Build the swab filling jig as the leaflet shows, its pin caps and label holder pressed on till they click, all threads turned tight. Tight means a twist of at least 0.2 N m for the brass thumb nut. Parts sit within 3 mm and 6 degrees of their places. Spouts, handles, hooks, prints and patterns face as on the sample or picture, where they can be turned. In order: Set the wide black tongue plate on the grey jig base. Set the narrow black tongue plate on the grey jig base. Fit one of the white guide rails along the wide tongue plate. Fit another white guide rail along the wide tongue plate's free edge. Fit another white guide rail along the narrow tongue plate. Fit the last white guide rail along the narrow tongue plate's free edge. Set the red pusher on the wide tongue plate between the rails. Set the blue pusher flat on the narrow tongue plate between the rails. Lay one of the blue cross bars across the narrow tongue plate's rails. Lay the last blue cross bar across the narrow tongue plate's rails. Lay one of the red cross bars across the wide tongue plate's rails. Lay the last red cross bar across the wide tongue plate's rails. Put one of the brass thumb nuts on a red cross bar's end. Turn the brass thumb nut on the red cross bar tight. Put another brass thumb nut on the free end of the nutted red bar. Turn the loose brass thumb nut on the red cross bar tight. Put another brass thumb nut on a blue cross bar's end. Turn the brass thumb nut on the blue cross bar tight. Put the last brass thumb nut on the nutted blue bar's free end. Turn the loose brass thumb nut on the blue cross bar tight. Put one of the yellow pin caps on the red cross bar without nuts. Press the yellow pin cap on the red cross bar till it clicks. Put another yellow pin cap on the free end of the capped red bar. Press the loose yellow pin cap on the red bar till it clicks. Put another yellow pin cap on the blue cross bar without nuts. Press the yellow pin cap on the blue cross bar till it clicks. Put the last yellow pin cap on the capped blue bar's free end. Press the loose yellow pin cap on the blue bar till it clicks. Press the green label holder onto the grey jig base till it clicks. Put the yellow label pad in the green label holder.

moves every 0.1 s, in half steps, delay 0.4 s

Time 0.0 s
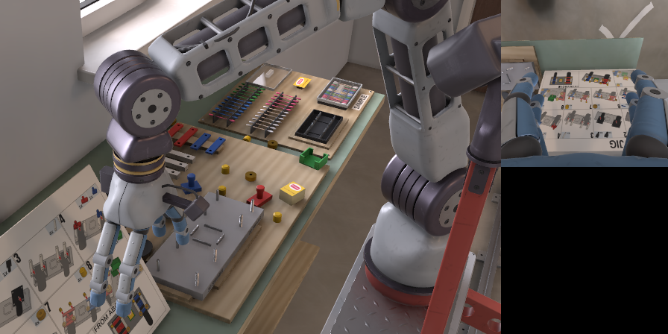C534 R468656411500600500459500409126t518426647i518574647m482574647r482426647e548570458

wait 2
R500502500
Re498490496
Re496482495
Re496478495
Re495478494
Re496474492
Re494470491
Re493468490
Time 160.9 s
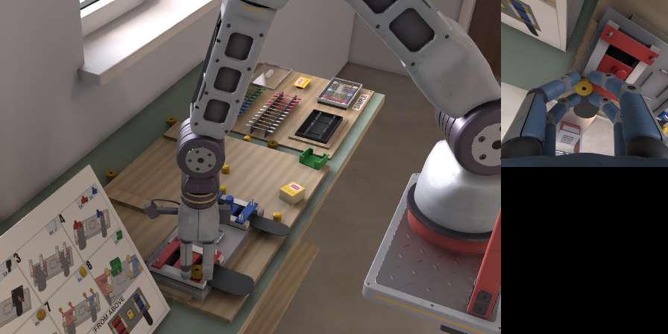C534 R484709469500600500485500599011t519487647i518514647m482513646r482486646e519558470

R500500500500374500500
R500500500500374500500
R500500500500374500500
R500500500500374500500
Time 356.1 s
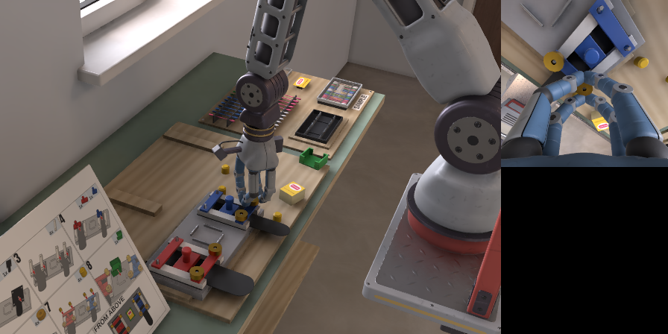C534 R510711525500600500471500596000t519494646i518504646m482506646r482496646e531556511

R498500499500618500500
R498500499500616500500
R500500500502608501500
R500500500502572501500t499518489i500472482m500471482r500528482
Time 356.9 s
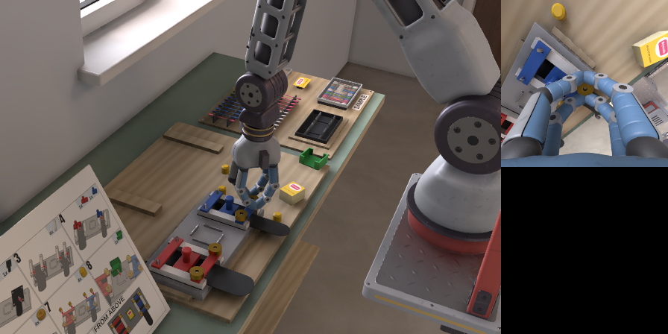C534 R510711524500600500597500523000t519494646i518504646m482506646r482496646e531556511

Rt499511494i500482489m500481489r500518489
Rt500500498i500498496m500497496r500502496
Rt500492501i500509500m500507500r500491500
Rt500492501i500510501m500508501r500491501
Ri500509501m500508501
Ri500506501m500505501
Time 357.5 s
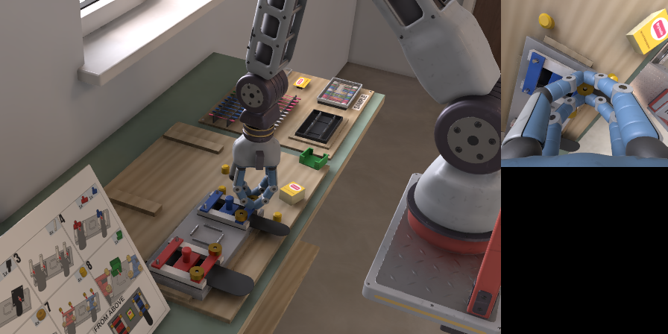C534 R510711524500600500599500510000t519494646i518504646m482506646r482495646e531556511

Ri500502500m500502500r500498500
R500498500500494500500
R500496500500456500500
R500496500500412500500
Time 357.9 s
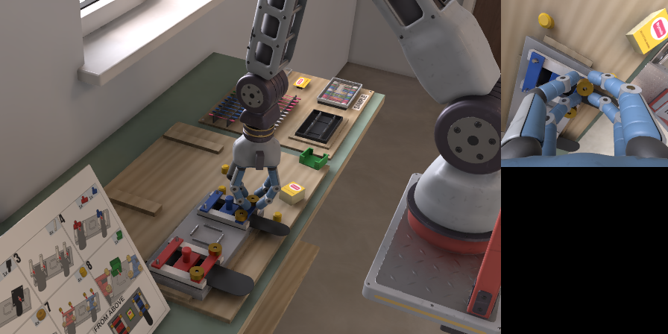C534 R510711524500600500599500510012t519486647i518513646m482513646r482487647e531556511

R500496500500388500500
R500494500500386500500
R500496500500386500500
R500498500500384500500
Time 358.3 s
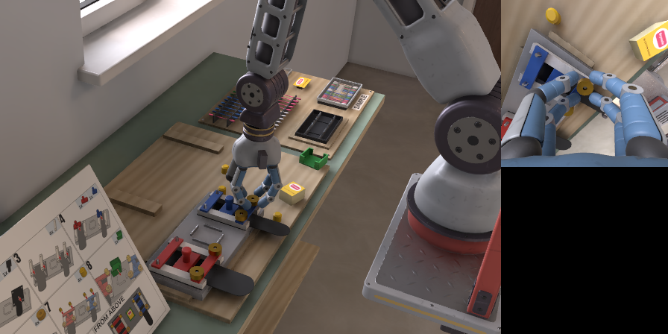C534 R510710524500600500595500530013t519485647i518515647m482514646r482486647e531556511

R500500500501384498500
R500500500501384498500
R500500500500384500500
R500500500500384500500
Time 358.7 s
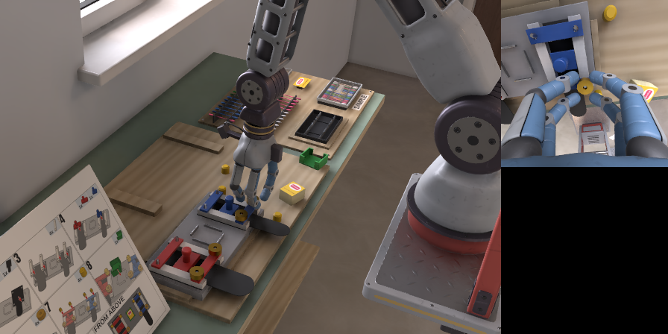C534 R510710524499600500543500590013t519485647i518515647m482514646r482485647e532555511

R500500500500384500500
R500500500500384500500
R500500500500384500500
R500500500500392500500t500498500i500502500m500502500r500498500
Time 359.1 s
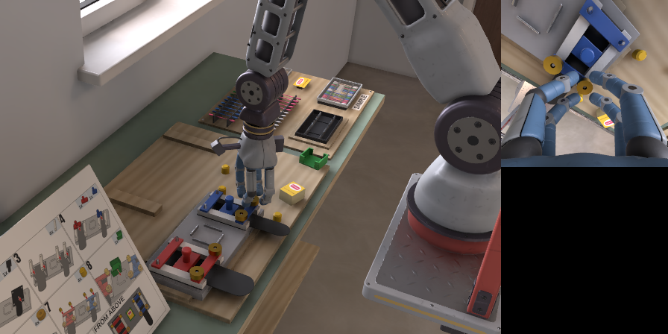C534 R510710524500600500463500593013t519485647i518515647m482514646r482485647e532555511

R500500500501430498500t500497500i500503500m500504500r500497500
R500502500500472500500i500503500m500503500r500497500
R500502500
R502500501t500499500m500501500r500498500
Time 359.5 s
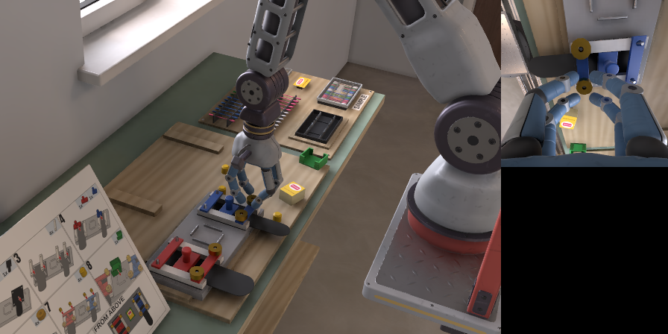C534 R510710524500600500407500537013t519485647i518515647m482515646r482485647e532555511

R500494503t500496500i500504500m500504500r500495500
R501490506t500494500i500506500m500506500r500494500
R502494517
R504502525
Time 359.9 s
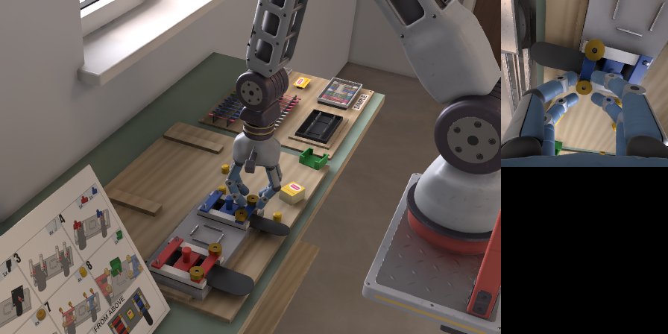C534 R510710524500600500401500516019t519482647i518518647m482518646r482482647e532556511

R503512522
R502516511t500502500i500498500m500498500r500502500
R502514504t500505500i500495500m500495500r500505500
Rt500505500r500505500
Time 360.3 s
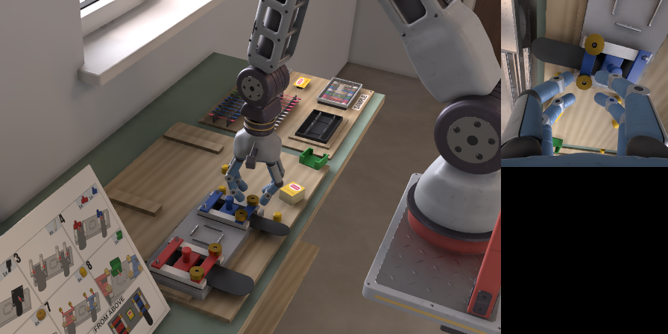C534 R510709527500600500401500516030t519477647i518523647m482523646r482477647e533555511

Rt500505500i500495500m500495500r500505500
Rt500500499i500499500m500495500r500505500
Rm500495500r500505500
Rm500495500r500505500
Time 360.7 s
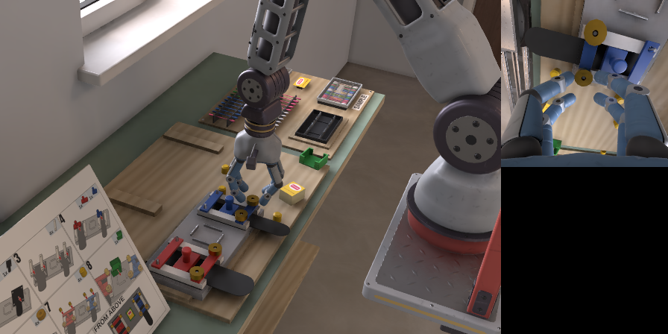C534 R511711529500600500401500516025t519479647i518521647m482521647r482479647e532557514

Rm500495500r500505500
Rt500499500m500495500r500505500
Rm500495500r500505500
Rm500495500r500505500
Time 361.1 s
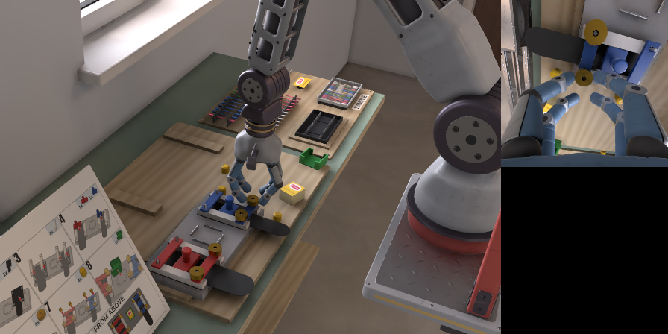C534 R511711529500600500401500516024t519479646i518520647m482515647r482485647e532557514

Rm500495500r500506500
Ri500497499m500499499r500502499
Rt500512496i500481493m500484491r500516491
Rt500523490i500466483m500470480r500530480
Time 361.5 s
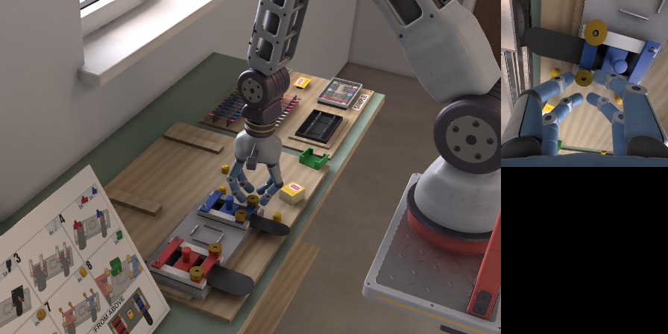C534 R511711529500600500401500516025t519479646i518520647m482509647r482491647e532557514

Rt500529485i500458474m500462471r500538471
Rr500537472
Ri500458474
hold
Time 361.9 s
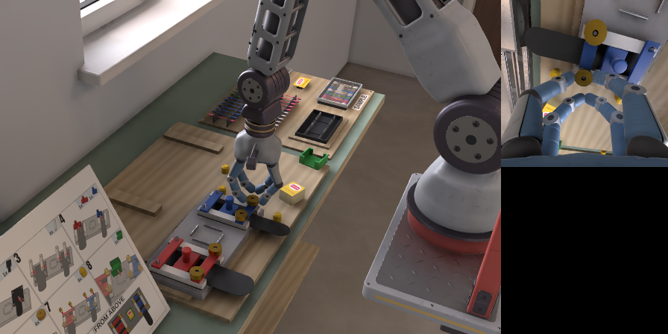C534 R511711529500600500401500516021t519481646i518518646m482506645r482495645e532557514

hold
R503500502500516500500
R506500502500530500500
R507502500500538500500
R507502500500540500500
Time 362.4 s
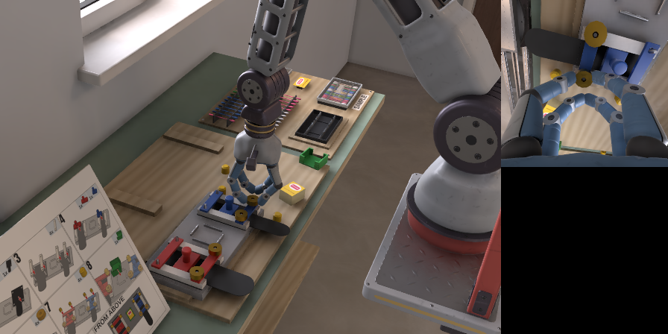C534 R511711529500600500401500516018t519483645i518517646m482505645r482496645e532557514

R507504498498540499500
R507504498498540499500
R505504496500540500500
R505504496501540498500
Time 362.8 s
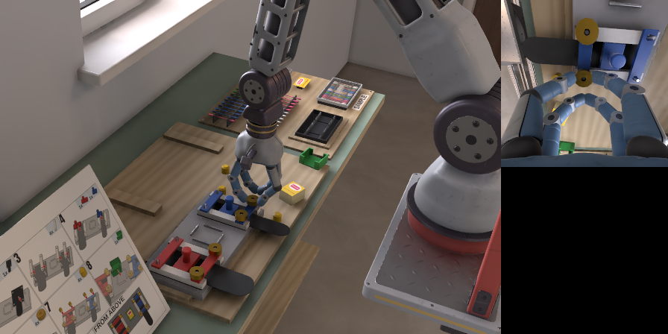C534 R512712529500600500407500536018t519483645i518516646m482505645r482496645e532557515

R505502496501538498500
R506502495500538500500
R505504494500540500500
R505504494500540500500
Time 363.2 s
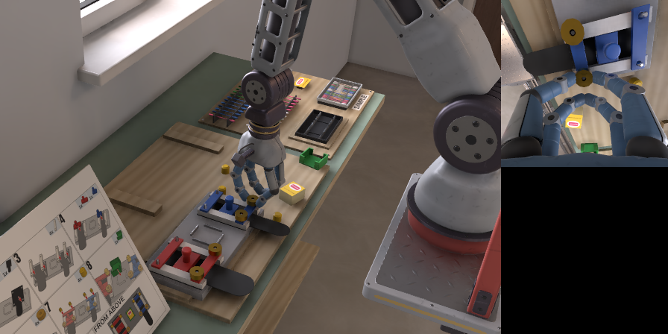C534 R513712528500600500421500561017t518483645i518516646m482505645r482496645e533557515

R505502494500540500500
R505502494500540500500
R505502494498540499500
R503502492498538499500
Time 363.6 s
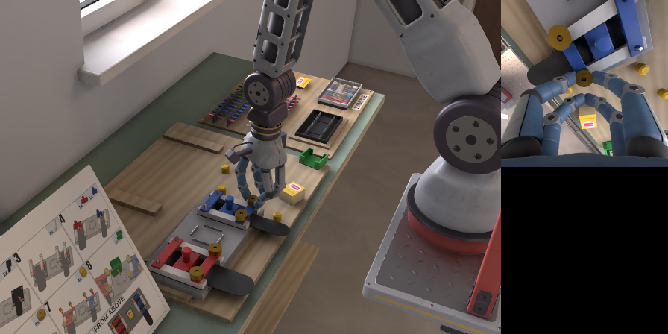C534 R514712527500600500440500580017t518483645i518516646m482505645r482496645e533557515

R503502492498540499500
R503502492501540498500
R503502492501540498500
R500502493500538500500
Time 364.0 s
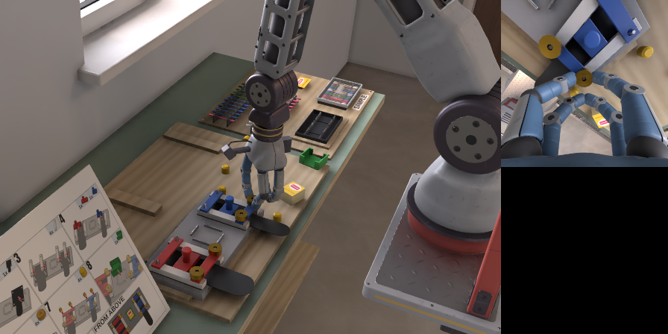C534 R514712526500600500465500594017t518483645i518516646m482505645r482496645e533556514

R500502493498540499500
R500502493498540499500
R500502493500540500500
R500502493500540500500
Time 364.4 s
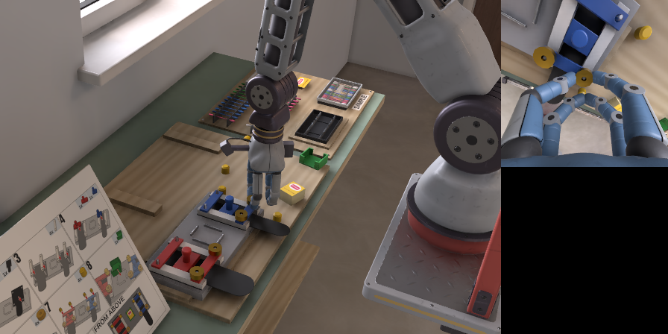C534 R515712525500600500492500600017t518483644i518516646m482505645r482496645e532556513

R499502492500540500500
R499502492500538500500
R499502494500530500500
R500502497498520499500
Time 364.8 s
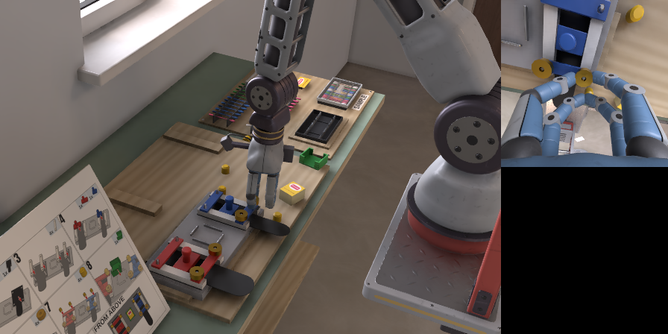C534 R515712524500600500519500598017t518483644i518516646m482505645r482496645e532556513

R500502497498514499500
R500502497500514500500
R500502497500514500500
R500502497500514500500
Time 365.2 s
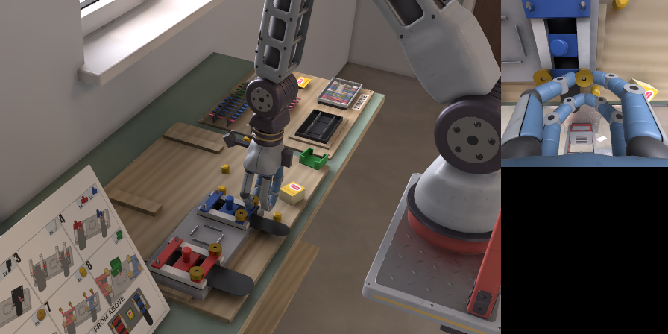C534 R514712523500600500542500591017t518483644i518516646m482505645r482496645e531556512

R500502497498514499500
R500502497498514499500t501526487i499459473
R500502497500514500500
R498502496500514500500
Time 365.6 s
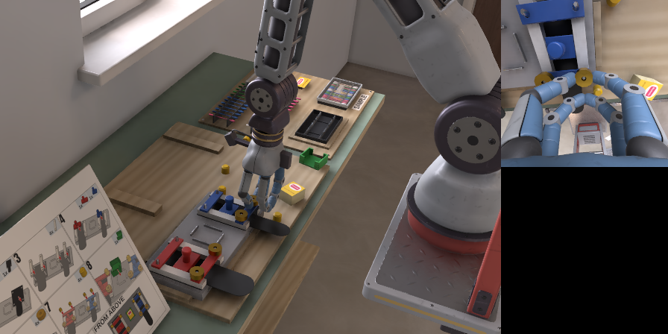C534 R514712522500600500550500587017t518483644i518516646m482505645r482496645e531556511

R498502496500514500500
R500502497498516499500t501525488i499459473
R500502497498514499500i499459473
R498502496500514500500i499459473
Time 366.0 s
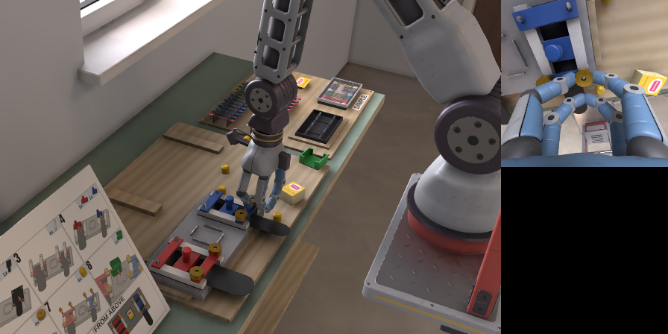C534 R514712522500600500557500582017t517483644i518516646m482505645r482496645e531556511

R498502496500514500500i498459473
R498502496500514500500i498459473
R498502496498514499500i498459473
R500502497498514499500t502526487i498459473
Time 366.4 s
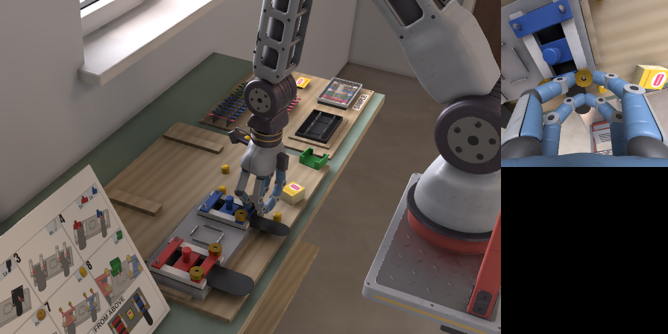C534 R514712522500600500565500576017t517483645i518516646m482505645r482496645e531556511

R500502497i498459473
R500502497500504500500i498459473
R500500500500500500500i498459473
Ri498459473
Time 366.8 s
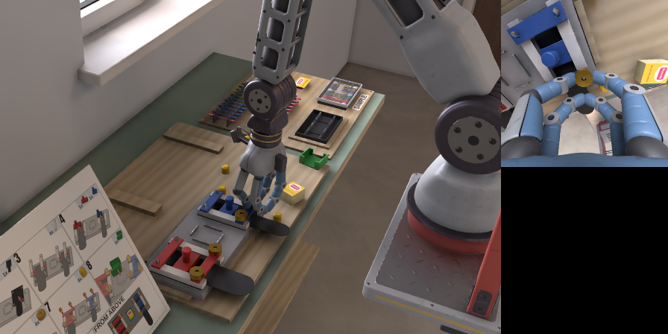C534 R513712521500600500572500570017t517483645i518516646m482505645r482496645e531556511

Ri498459473
Ri498459473
Ri497459473
Rt501516493i498473486m500476485r500524485
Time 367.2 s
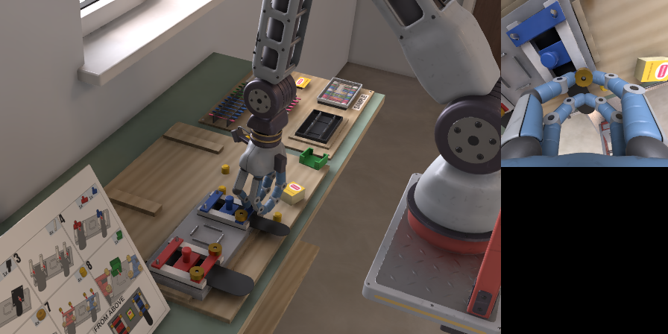C534 R513712521500600500573500569018t518482645i518516646m482505645r482496645e531556511

R500498500t500503499i500495498m500495498r500505498
R500496500t500499500i500500501m500501500r500499500
R500496500i500501500
R500496500t500500499
R500496500500500500500t500500499i500500499m500500499r500500499
R500496500t500497500i500503499m500503500r500497500
Rt501493501i500505500m500509501r500491501
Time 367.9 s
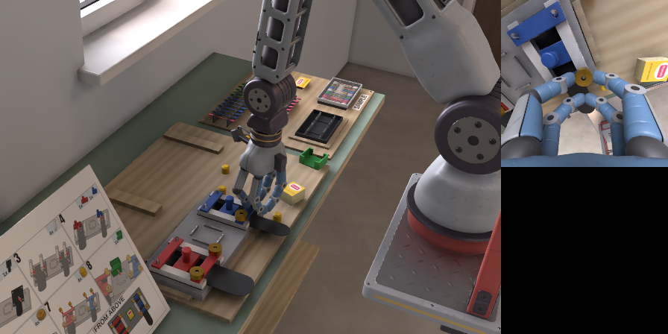C534 R513712521500600500573500569021t518481645i518518646m482506645r482494646e531556511

Rt501492501i500505500m500513501r500487501
Rt501496501i500502500m500513501r500487501
hold
R500492500t500502500r500495500
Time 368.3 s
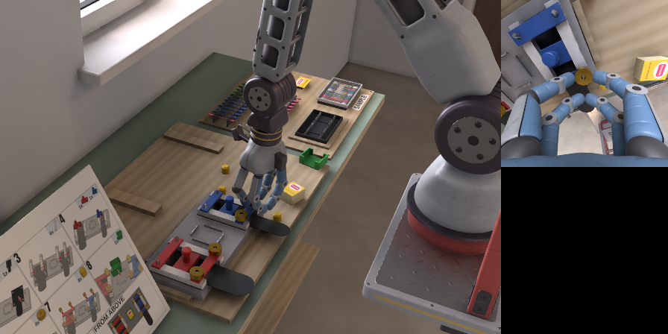C534 R513711521500600500573500569024t518479645i518520646m482508645r482492645e532555510

R500476500500496500500t500502500
R506466502500484500500i500498500m500499500r500501500
R514472505500464500500t500504500r500501500
R523484510500442500500t500501500m500498500r500502500
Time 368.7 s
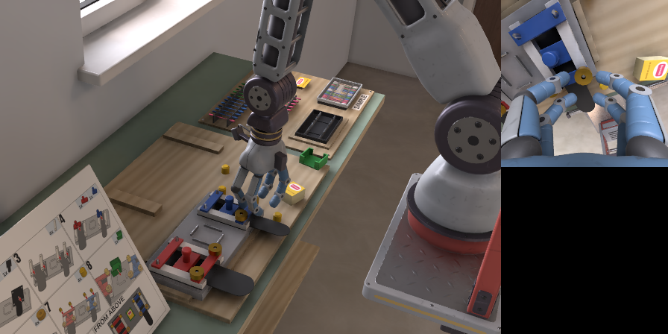C534 R513711521500600500573500569035t519473646i518524646m482522646r482479647e532555510

R530492513500424500500t500510497i500486495m500485495r500515495
R535498514500412500500t500501500i500500501m500500501r500500501
R535504514500406500500t500504499i500494498m500494498r500506498
R535512514500408500500t500497502i500507502m500507502r500493502
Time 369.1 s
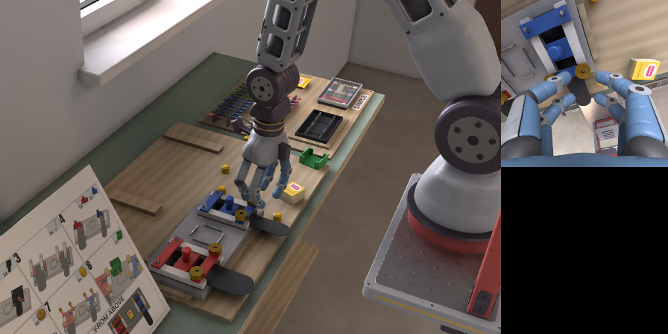C534 R515705522500600500564500577031t519475646i518522646m482522646r482478646e536551508

R533518512500414500500
R529526512500426500500
R521532508501444498500i500502501m500503501r500497501
R514532505501466498500
